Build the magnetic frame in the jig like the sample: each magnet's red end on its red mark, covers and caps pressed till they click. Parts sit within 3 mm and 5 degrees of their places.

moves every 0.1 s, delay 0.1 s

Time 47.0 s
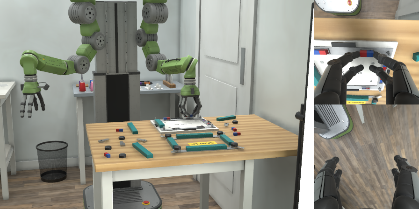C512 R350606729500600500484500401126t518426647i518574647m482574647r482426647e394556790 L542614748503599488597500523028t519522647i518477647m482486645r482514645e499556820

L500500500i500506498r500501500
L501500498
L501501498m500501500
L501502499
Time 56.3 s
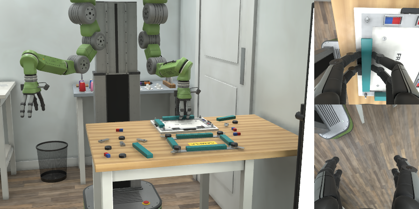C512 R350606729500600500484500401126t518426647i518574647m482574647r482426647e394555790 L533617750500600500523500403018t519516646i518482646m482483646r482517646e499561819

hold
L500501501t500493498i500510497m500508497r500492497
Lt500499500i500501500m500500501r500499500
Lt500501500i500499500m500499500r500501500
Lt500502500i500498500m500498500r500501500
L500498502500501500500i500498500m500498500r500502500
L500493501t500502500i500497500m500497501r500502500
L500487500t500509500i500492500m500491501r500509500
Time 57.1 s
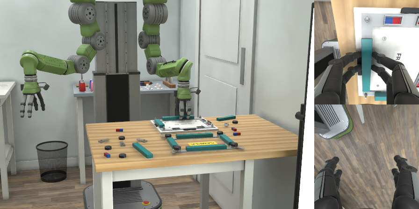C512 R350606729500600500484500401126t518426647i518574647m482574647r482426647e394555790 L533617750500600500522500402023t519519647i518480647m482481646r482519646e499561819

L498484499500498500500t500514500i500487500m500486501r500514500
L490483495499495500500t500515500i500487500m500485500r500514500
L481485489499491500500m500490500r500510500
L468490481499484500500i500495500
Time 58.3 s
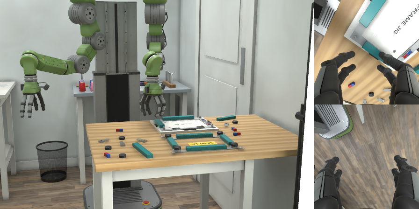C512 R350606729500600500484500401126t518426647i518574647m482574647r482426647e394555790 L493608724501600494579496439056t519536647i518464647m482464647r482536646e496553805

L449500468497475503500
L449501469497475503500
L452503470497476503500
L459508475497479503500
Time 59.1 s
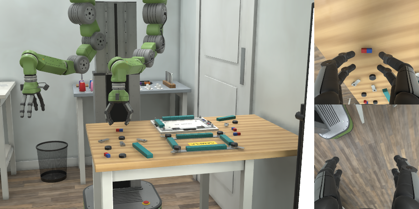C512 R349607729500600500484500401126t518426647i518574647m482574647r482426647e394555791 L456613702501599489600499496056t519536647i518464647m482464647r482536646e482546782

L501508500
L501504501
hold
hold
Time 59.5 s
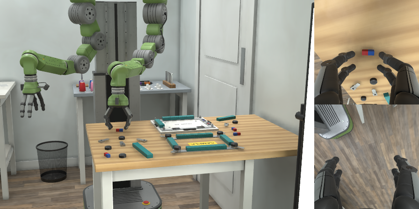C512 R350606729500600500484500401126t518426647i518574647m482574647r482426647e394555791 L456618701500599488600500497056t519536647i518464647m482464647r482536646e482547781

hold
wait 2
L502499501
hold
hold
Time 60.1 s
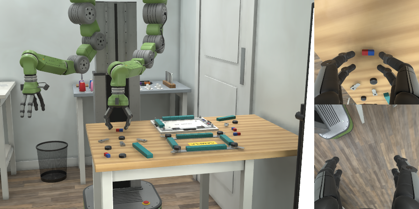C512 R349606729500600500484500401126t518426647i518574647m482574647r482426647e394555790 L456618701500599488600500497056t519536647i518464647m482464647r482536646e482548781

hold
L502505499t500494500i500506500m500506500r500495500
L503510498t500488500i500511500m500511500r500489500
L502509499t500487500i500512500m500512500r500488500
Lt500492500i500511500m500511500r500488500
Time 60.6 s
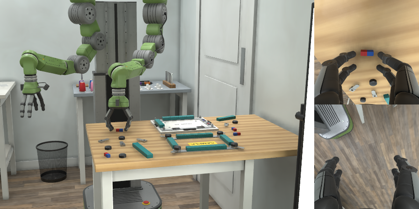C512 R349606729500600500484500401126t518426647i518574647m482574647r482426647e394555790 L456620700500599488600500497047t519531647i518468647m482468647r482532647e482548780

L501502501t500496499i500507499m500506499r500494499
Lt500491497i500513496m500512496r500489497
Lt500486496i500519494m500517494r500484495
Lt500487496r500486495
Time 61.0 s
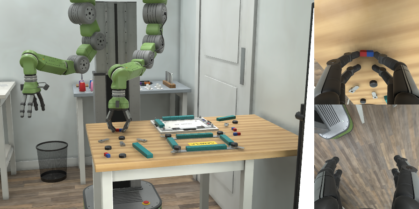C512 R349606729500600500484500401126t518426647i518574647m482574647r482426647e394555790 L456621700500599488600500497029t519522646i518477646m482480646r482520646e482548780

Lr500491497
L501500502t500489496i500515495m500502500r500498499
L501497502t500491498i500512497m500496502r500504502
L501492502t500494498i500508498m500492503r500508503
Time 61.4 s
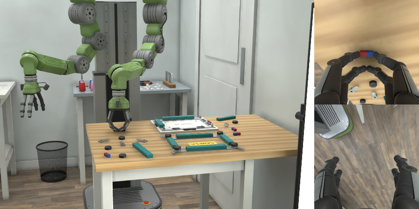C512 R350606729500600500484500401126t518426647i518574647m482574647r482426647e394555790 L457621700500599488600500497027t519521646i518478646m482493641r482508641e482548780

L504485502499501500500t500496499i500505499m500490503r500510503
L511480503500503500500
L525478507500509500500t500496499
L540479511500515500500
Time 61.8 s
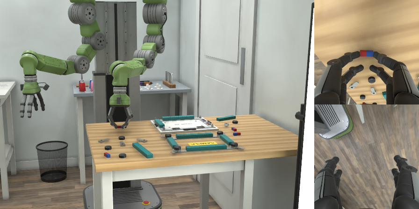C512 R349606729500600500484500401126t518426647i518574647m482574647r482426647e394555790 L459615701500599488600500495028t519521647i518477647m482484644r482516644e483547782

L553484514500519500500t500495499i500508498m500502500r500499500
L561489515500522500500t500493498i500511497m500504499r500496499
L564494516501523500500t500492498i500512497m500506499r500494499
L563498516501523499500t500491497i500513496
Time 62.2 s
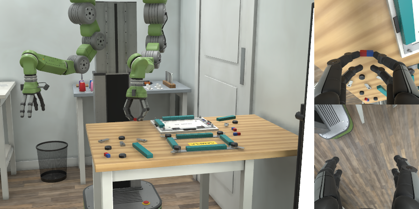C512 R350606729500600500484500401126t518426647i518574647m482574647r482426647e394555790 L479608706496599488595500469028t519522647i518478646m482484645r482517645e493549790

L563500516500523499500i500512496
L563500517500523500500t500494498i500509498m500498501r500501501
L562499517500523500500t500495498i500507498m500496501r500504501
L562500517500523499500t500496499i500505499m500494502r500506502
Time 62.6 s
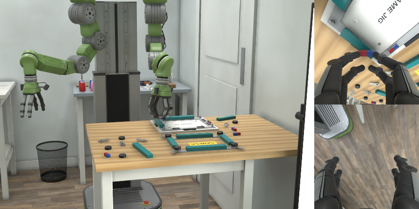C512 R350606729500600500484500401126t518426647i518574647m482574647r482426647e394555790 L507608713492599490579500438027t519521647i518478646m482488644r482512644e501551795

L563500516500524499500t500497499i500504499m500494501r500506501
L563500516500524499500
L562500516500523499500i500505499m500499500r500502500
L560501515500522499500t500494498i500509497m500503499r500497499
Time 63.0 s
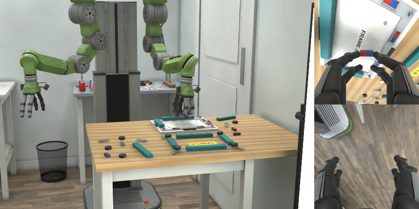C512 R350606729500600500484500401126t518426647i518574647m482574647r482426647e394555790 L533608720488599493552500415029t519522647i518477647m482482645r482519645e510552794

L551504513500519499500t500491497i500512496m500507498r500493498
L539508511500515499500i500513496m500508498r500492498
L523510507500509498500t500491497i500513496m500506498
L510510503t500492498i500512497m500502500r500498500
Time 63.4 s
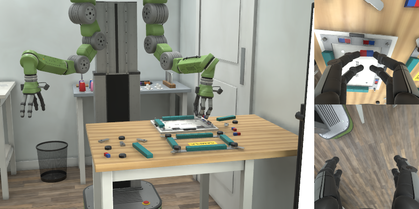C512 R350606729500600500484500401126t518426647i518574647m482574647r482426647e394555790 L555610725487599497527500404027t519521646i518478646m482487644r482514644e520551791

L501509501500501499500t500494499i500508498m500497501r500503501
L499506500t500496499i500506499m500494502r500506502
L499503500
Lt500496499i500505499m500495501r500505501
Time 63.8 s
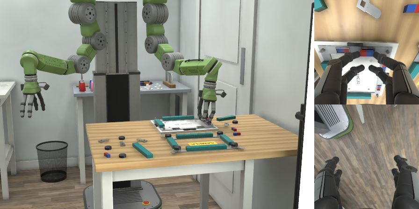C512 R350606729500600500484500401126t518426647i518574647m482574647r482426647e394555790 L558614726488599497523500403028t519522647i518478647m482487644r482514644e521552790

Lt500497499i500504499m500496501r500504501
hold
Lr500501500
Lt500495499i500507498m500502500r500498500
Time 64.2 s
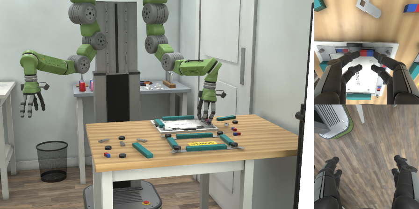C512 R350606729500600500484500401126t518426647i518574647m482574647r482426647e394555790 L558615726488599497523500403029t519522647i518477647m482481646r482519646e521552790

L499499501
L498499501
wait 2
Lt500497499i500505499m500498500r500502500
hold
L500500500t500498499i500504499m500497500r500503500
L501500499i500503499
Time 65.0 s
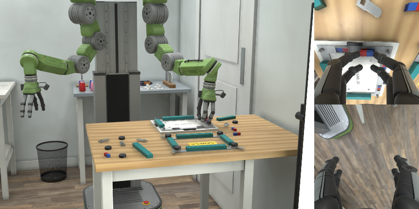C512 R350606729500600500484500401126t518426647i518574647m482574647r482426647e394555790 L558614726488599497523500403029t519522647i518477647m482482646r482518646e520552790

L501500498i500504499
Lt500495499i500507498m500502500r500498500
L500500500
hold
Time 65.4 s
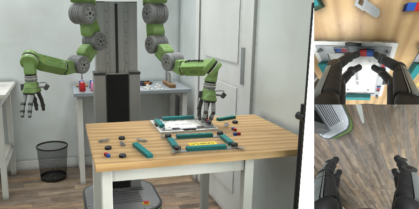C512 R350606729500600500484500401126t518426647i518574647m482574647r482426647e394555790 L558615725488599497523500403029t519522647i518477647m482481646r482520646e521552790

hold
hold
L500500501
L500501501500501500500t500496499i500506499m500499500r500501500
L500502501t500497499i500505499m500498500
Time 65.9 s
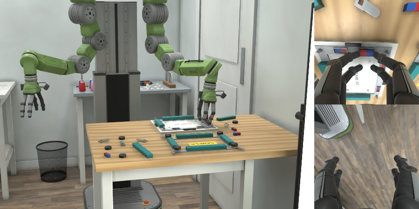C512 R350606729500600500484500401126t518426647i518574647m482574647r482426647e394555790 L558615725488599497523500403028t519522647i518477647m482483646r482518646e521552790

L499502500i500504499r500502500
L499502501t500498499m500498500r500502500
L500501501
Lt500496499i500506498m500501500r500499500
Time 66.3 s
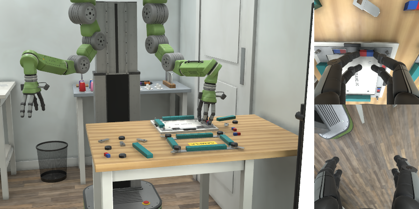C512 R350606729500600500484500401126t518426647i518574647m482574647r482426647e394555790 L558616725488599497522500403029t519522647i518477647m482481646r482520646e521552789

Lt500495499i500507498m500503500r500497500
hold
hold
L499500501t500496499i500505499
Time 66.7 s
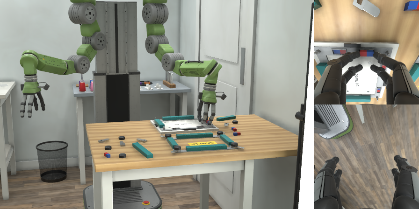C512 R350606729500600500484500401126t518426647i518574647m482574647r482426647e394555790 L558616725488599497522500403028t519522647i518478647m482483646r482518646e521552789

Lt500499500i500502500m500499500r500501500
L500500501t500501500i500499500m500498500r500502500
L500499501t500502500i500499500m500497500r500503500
L500496501t500502500i500498500m500497500r500503500
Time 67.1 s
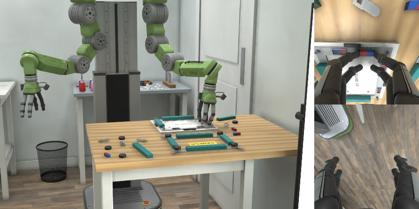C512 R350606729500600500484500401126t518426647i518574647m482574647r482426647e394555790 L558617725488599497522500403031t519523647i518476647m482482646r482518646e521552789

L500492501t500503500i500497500m500496500r500504500
L500488501t500505499i500494499m500493500r500507500
L500485501i500496500m500492501r500507501
L500485501i500498500r500506501
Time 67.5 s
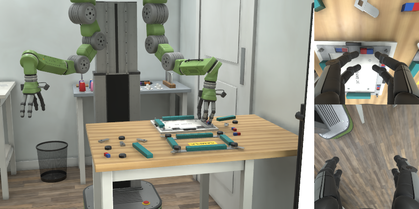C512 R350606729500600500484500401126t518426647i518574647m482574647r482426647e394555790 L558613725488599497522500403038t519527647i518473647m482477646r482524646e521551790

L499488501t500501500
L499491501m500498500
L500494501
hold
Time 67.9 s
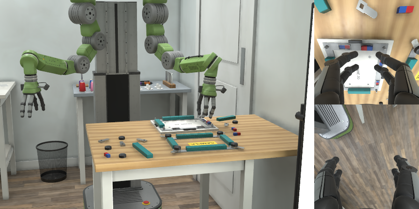C512 R350606729500600500484500401126t518426647i518574647m482574647r482426647e394555790 L558608725488599497522500403041t519529647i518472647m482472646r482528647e521550790

hold
hold
B500500504
B501501516
B502502532
